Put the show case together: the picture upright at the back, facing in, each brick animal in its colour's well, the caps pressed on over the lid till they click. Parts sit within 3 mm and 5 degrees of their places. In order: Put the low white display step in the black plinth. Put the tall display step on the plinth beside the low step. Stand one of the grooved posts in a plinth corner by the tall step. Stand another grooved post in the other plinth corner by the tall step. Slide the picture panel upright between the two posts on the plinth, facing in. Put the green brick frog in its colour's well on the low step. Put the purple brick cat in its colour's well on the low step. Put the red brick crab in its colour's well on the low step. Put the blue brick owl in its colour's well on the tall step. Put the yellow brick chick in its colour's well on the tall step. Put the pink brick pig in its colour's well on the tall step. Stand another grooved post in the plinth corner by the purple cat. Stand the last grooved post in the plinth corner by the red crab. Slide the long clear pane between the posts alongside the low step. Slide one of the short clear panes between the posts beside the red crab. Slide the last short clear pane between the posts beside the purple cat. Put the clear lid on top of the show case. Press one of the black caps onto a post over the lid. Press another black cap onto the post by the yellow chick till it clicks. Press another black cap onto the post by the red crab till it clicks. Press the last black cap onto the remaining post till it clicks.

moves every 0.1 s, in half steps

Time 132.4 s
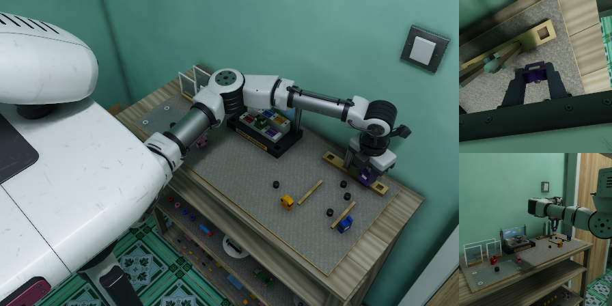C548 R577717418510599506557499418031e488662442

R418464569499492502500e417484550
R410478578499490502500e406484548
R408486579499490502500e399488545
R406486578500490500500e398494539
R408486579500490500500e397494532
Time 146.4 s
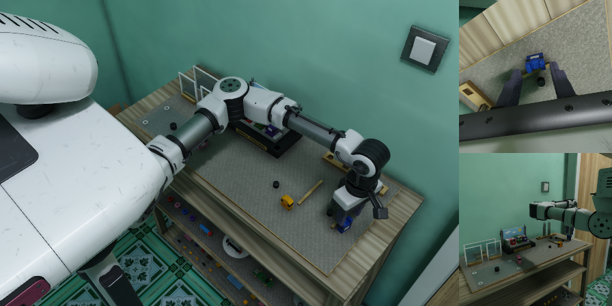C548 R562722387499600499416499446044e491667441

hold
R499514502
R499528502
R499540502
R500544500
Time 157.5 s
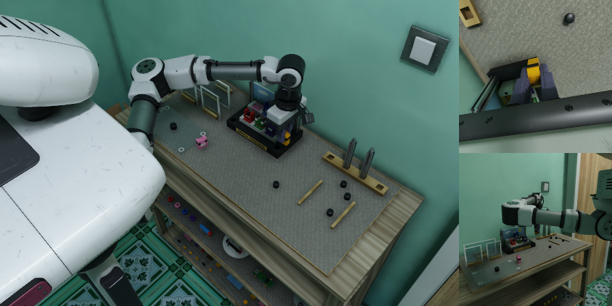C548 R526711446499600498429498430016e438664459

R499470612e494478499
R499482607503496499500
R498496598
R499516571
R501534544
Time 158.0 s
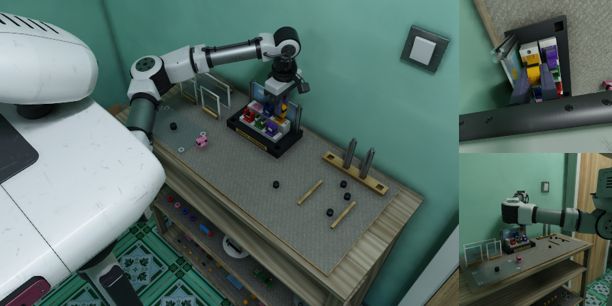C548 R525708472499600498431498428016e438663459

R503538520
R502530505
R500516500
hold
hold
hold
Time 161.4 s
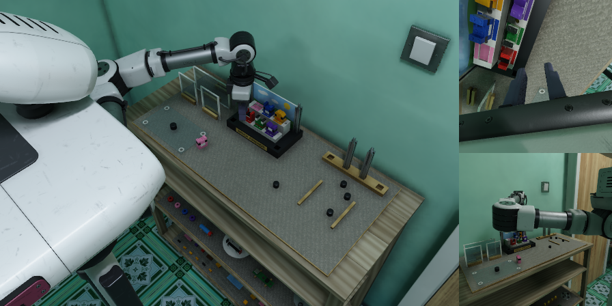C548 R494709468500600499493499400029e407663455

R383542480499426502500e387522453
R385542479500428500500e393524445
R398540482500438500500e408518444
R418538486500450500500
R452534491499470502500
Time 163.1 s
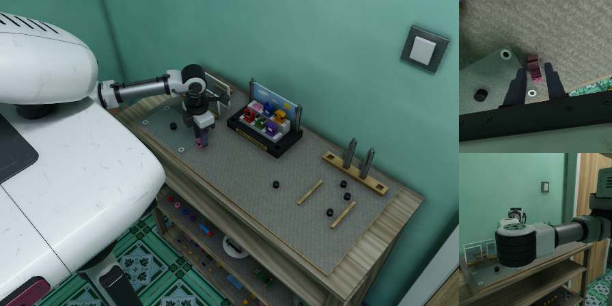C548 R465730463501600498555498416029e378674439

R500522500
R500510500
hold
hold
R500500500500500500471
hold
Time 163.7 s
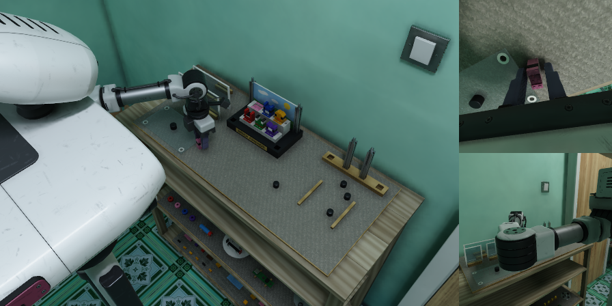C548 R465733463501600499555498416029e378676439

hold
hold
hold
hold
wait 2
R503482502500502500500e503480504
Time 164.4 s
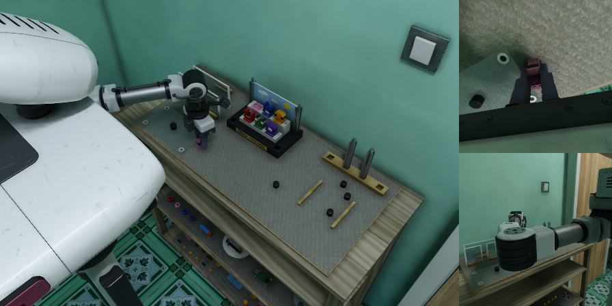C548 R465732463501600498555498416015e378676439

R510462506500510500500e513472510
R536442522500532500500
R564434538500554500500
R585434550500572500500
R595430555502580501500
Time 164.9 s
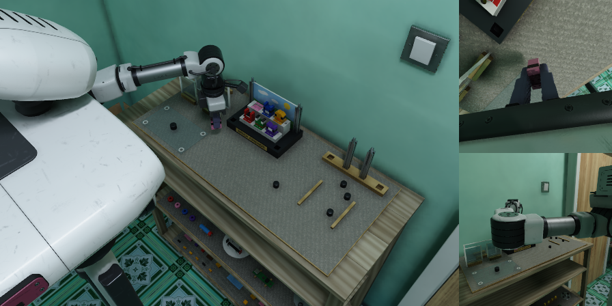C548 R476719470500600498522498403015e390668448

R599434557500584500500e606462548
R600442558501586498500e608466540
R602462559501588498500e606482532
R599484557503586499500e609492527
R578512546503568499500
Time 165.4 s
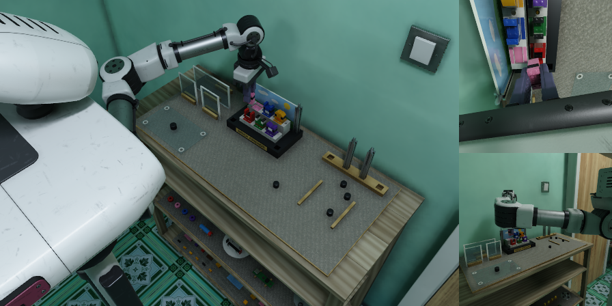C548 R502707485499600498448498415015e419662458

R550532533503544499500
R522538517501522498500
R508534507
R500520500
hold
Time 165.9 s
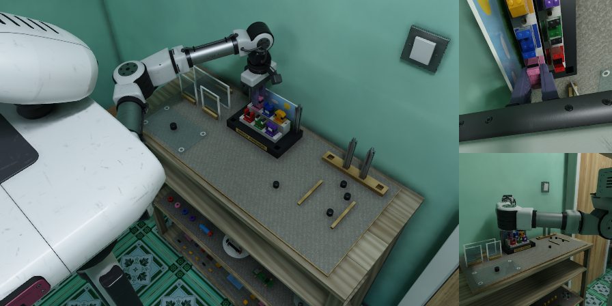C548 R509714489500600499431499427015e426666459

hold
hold
R499508502
R499516502502500501500
R499518502
R500514500
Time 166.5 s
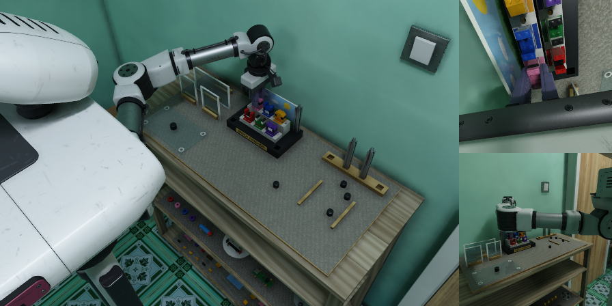C548 R509716489500600500431499427015e426667459

R498508499
hold
R500502500
hold
R500502500499500502510
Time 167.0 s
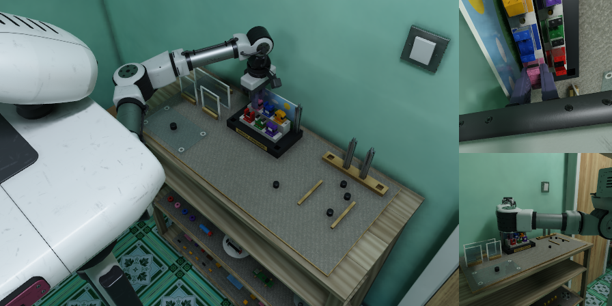C548 R509717489500600499431499427015e425668459

R500502500500500500505
R500502500500500500500
hold
hold
hold
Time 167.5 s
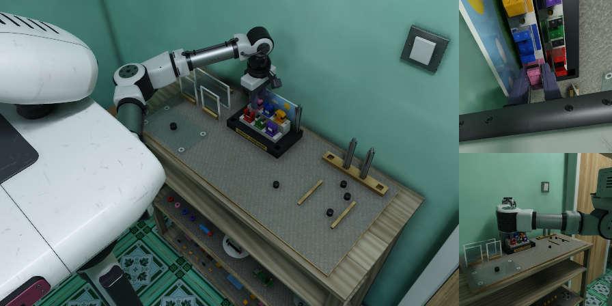C548 R509718489499600499431499427020e426668459

hold
hold
hold
hold
R500480500e498486499
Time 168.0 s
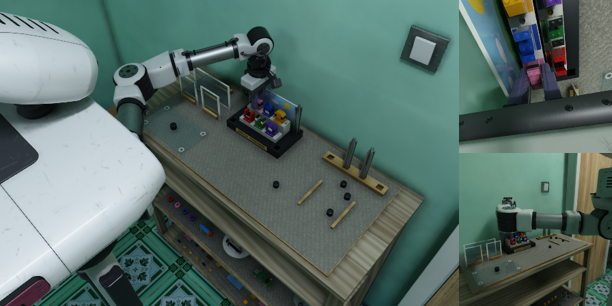C548 R509717489499600499431499427020e426668459

R500458500e501470498
R500428500
R505412496
R522422480
R544448463e539468499
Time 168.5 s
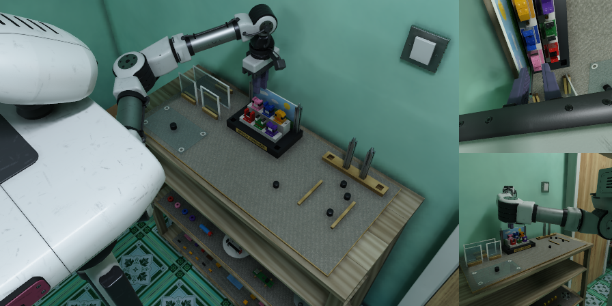C548 R512699487499600499431499427020e428659459

R571470443e556476499
R588480428500500500508e570482498
R597488421e578490496
R598492419e585492492
R599498418e587494487
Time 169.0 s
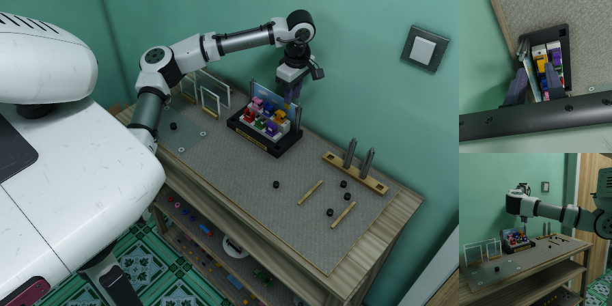C548 R535695468499600500431499427028e446655458

R599500418e590494482
R598502419e589494476
R598502419e592498471
R598502419e596500464
R594504422498502499500e591500459
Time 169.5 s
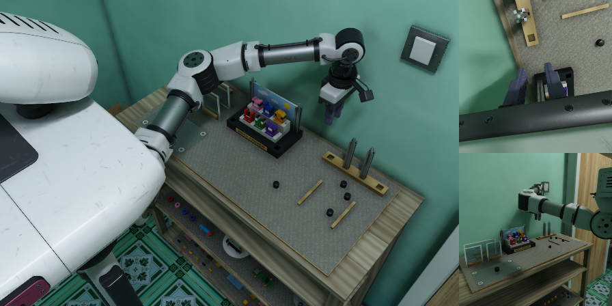C548 R561696447498600499431498427028e471654451

R582506431e580502460
R564512447e561502465
R538520469501500498500e536510481
R517522486e515512494
R504516497e502508501
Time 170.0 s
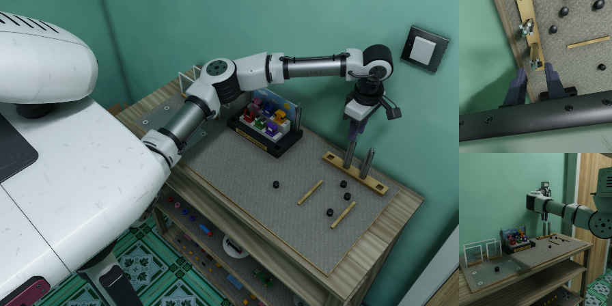C548 R572700437499600499431499428028e485655444

hold
hold
R500500500
R500502500
R500512500
R500524500
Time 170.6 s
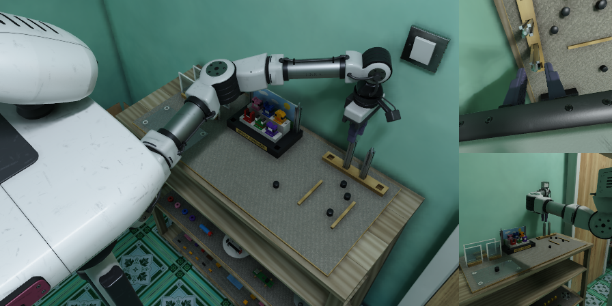C548 R572702437499600499431499428028e484656444

R500538500
R500546500
R500550500
R500548500e500522504
R500538500e501514503
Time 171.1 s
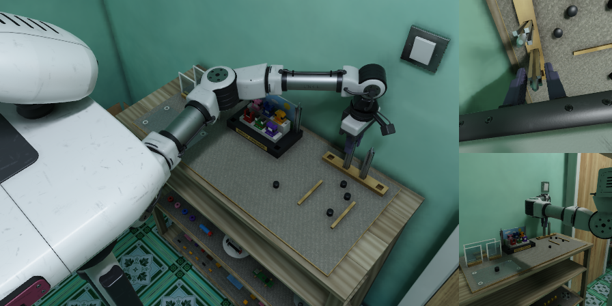C548 R572713437499600499431499428028e484662445

R500526500e499508502
R500512500
hold
hold
R500500500500500500472
hold
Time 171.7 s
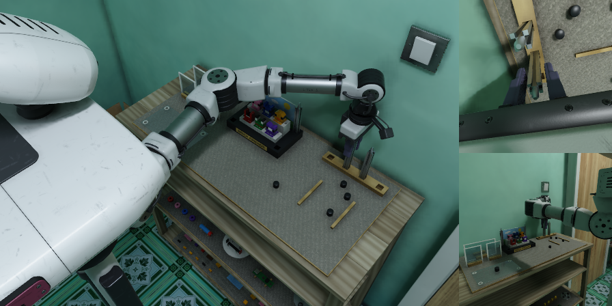C548 R572716437499600499431499428028e484663445

hold
hold
hold
hold
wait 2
R500482500
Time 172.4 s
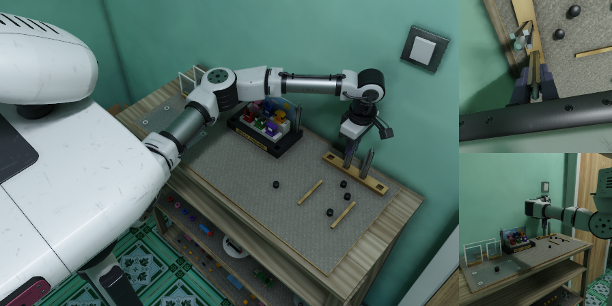C548 R572716437499600499431499428016e484663445

R497464501
R478452506
R454456516
R423466528e427482537
R397478536e399486545
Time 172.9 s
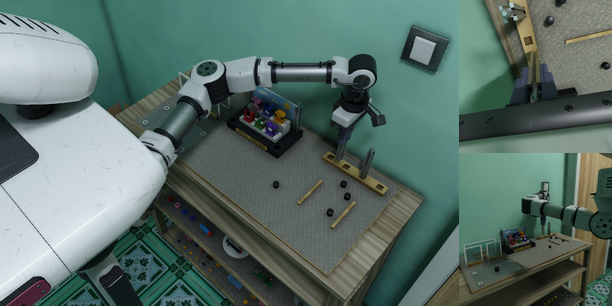C548 R564706440499600499431499428016e475659450

R382484539e386492544
R379486540e381498537
R381488541499498502500e381500528
R386492539e389500518
R402504532e405506511
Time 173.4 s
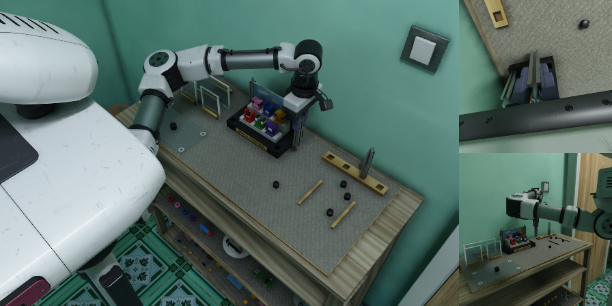C548 R536703450500600499431500427016e445658458

R425516524e425516506
R457526515e457516503
R483526506
R497518501
R500506500
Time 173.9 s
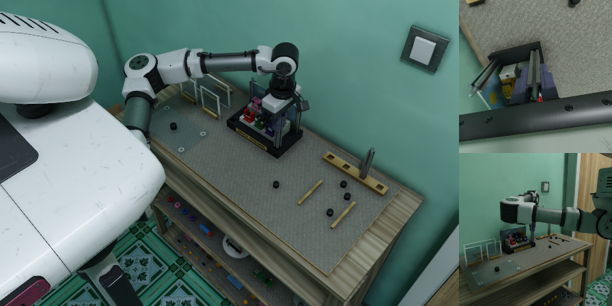C548 R523707454499600499431499427016e434661459

hold
hold
R500506500
R499514502
R499516502501500498500
R500514500
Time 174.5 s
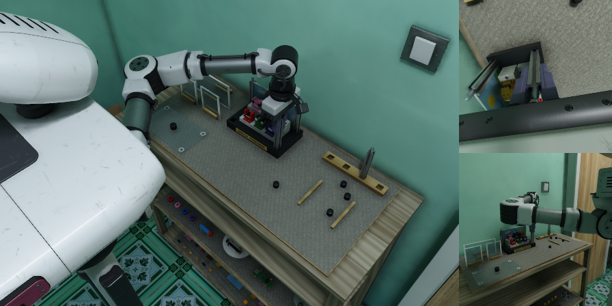C548 R523710454500600499431499427016e434663459

R500508500
hold
hold
hold
R500508500
R500516500
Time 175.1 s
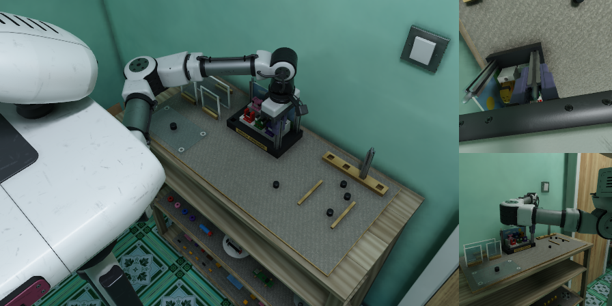C548 R523711454500600499431500427016e434663459

R500520500
R500514500
R500508500
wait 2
R500502500500500500510
R500502500500500500505
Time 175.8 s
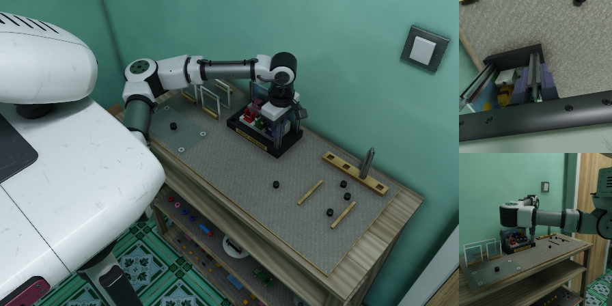C548 R523714454500600500431500427016e434665460

hold
hold
hold
hold
hold
hold
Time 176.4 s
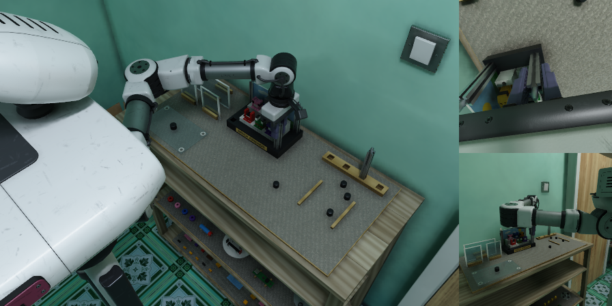C548 R523714454500600500431500427021e434665460

hold
hold
hold
R500482500
R500462500e501476498
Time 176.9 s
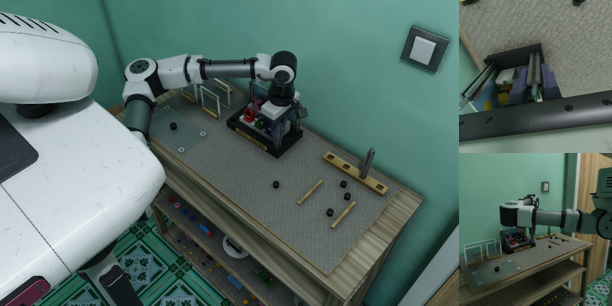C548 R523712454500600500431500427021e434665460

R503434499e509460496
R509418496e515454494
R528426486
R551450478
R580476464
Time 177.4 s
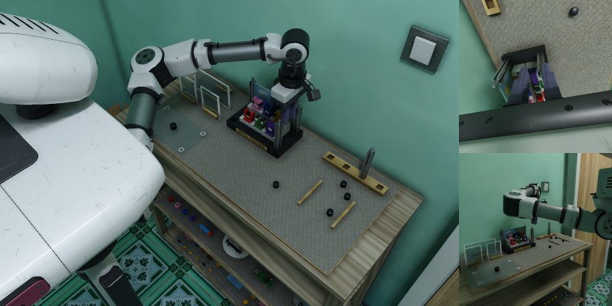C548 R530696451500600500431500427021e441655458

R601492455499500502508e603486484
R610500451e609488476
R610502451e609492469
R610502451501502498500e608494462
R610502451
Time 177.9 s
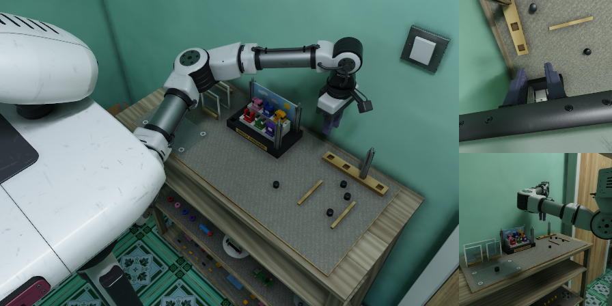C548 R558696439499600499431499428029e469653451

R610502451
R604504453
R589508460e584502444
R569512470e566502452
R541518484e536506472
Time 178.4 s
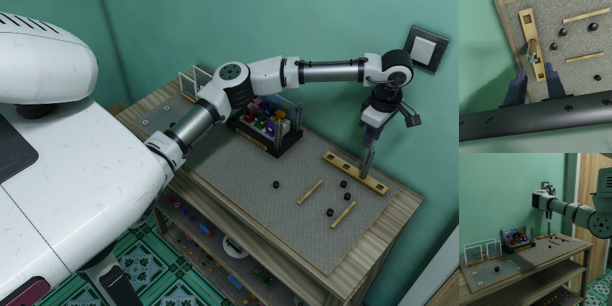C548 R581697428499600499431498428029e493653437

R517522494
R504516500
hold
hold
hold
R500512500
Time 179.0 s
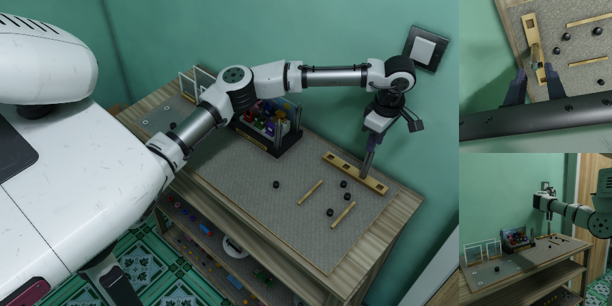C548 R582700428499600499431499428029e494655436

R500526500499500502500
R500540500
R500548500
R500550500
R500548500e497516505
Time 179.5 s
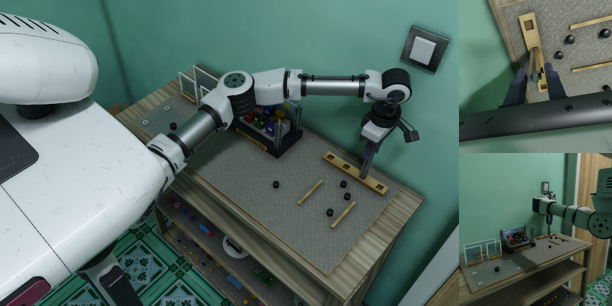C548 R582710428498600499431498428029e494661437

R500538500e495510504
R500524500e498512503
R500512500e499508502
R500504500500502500500
hold
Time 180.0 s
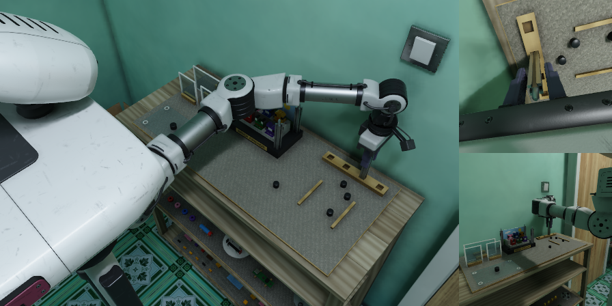C548 R582716428498600499430498428029e494663438

R500498500500500500471
hold
hold
hold
hold
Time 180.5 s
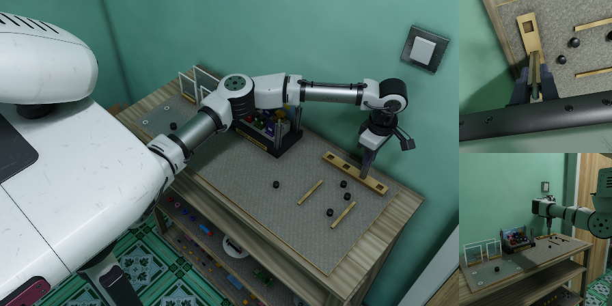C548 R582716428498600499430498428016e494663438

hold
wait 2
R500484500
R497466501
R483452509
R465450522
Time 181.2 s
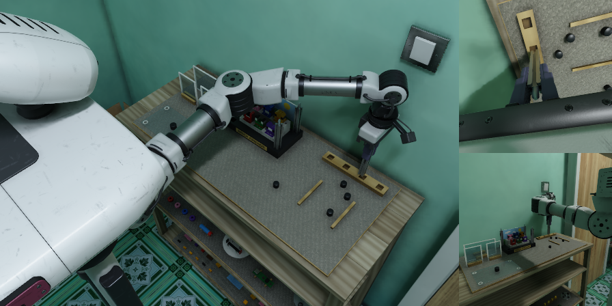C548 R580709429499600499430498428016e493660438

R438456541e441476540
R415466553e418480553
R401470562e405484555
R399470562e402486548
R401468562e402486539
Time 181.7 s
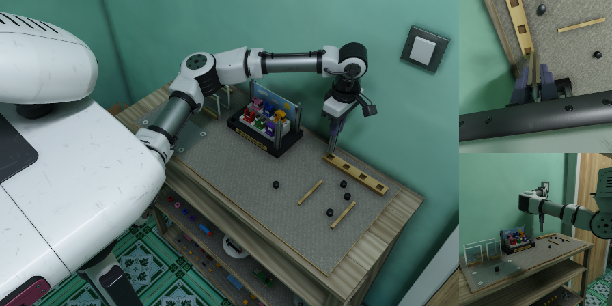C548 R560700442499600499430499428016e472655451

R401468562e406488532
R401468562e403486526
R399470562500498500500
R399470562e400470511
R400474563e402464503
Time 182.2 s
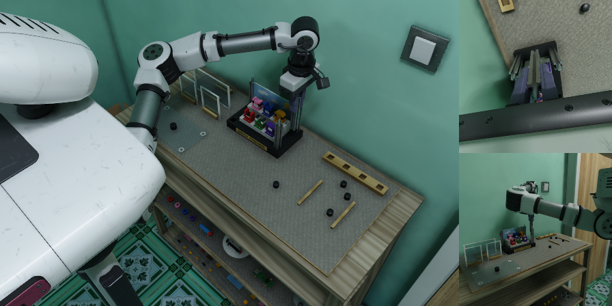C548 R531692459500600499431499428016e446651457

R399482562e406478500
R399492562e409496499
R398498564e412506497
R398500564e413510492
R404502561e423508489
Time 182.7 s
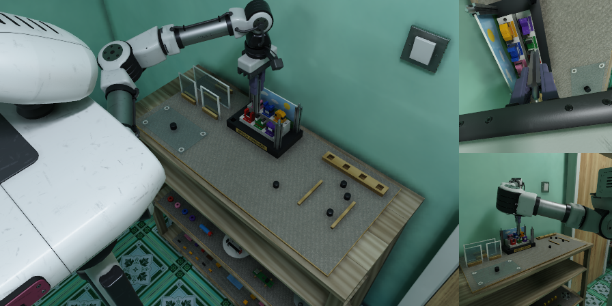C548 R505690476500600499431499428016e422649456

R415506553
R431524542
R447546532
R464566523e470530497
R478572515
